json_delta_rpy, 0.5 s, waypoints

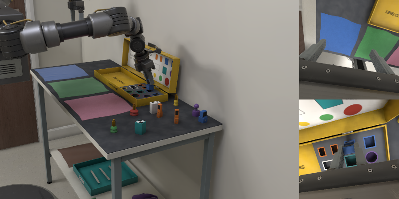R 696 -187 875, 34 -1 -94, -4 -100 0, 25. L 541 330 1093, 0 0 -100, 0 -100 0, 110. Base. Camera -215 -1605 1436, 50 78 -36, 85 -53 2

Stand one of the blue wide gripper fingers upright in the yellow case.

{"right": {"position": {"x": 1.0, "y": -0.5, "z": -18.7}, "grip": 0.19}, "left": {"position": {"x": 0.1, "y": -0.1, "z": 0.0}}}
